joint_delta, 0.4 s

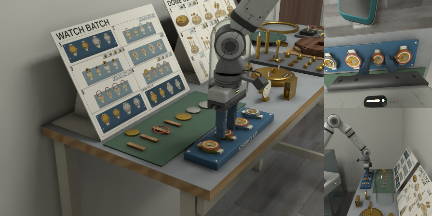R joints -45 32 116 0 33 28, 390 332 45, -1 -1 -100, -29 96 0, 43. Torso joints 530. Camera -326 1073 565, 73 -55 -41, -61 -80 -1

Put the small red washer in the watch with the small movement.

R504498469500534496505
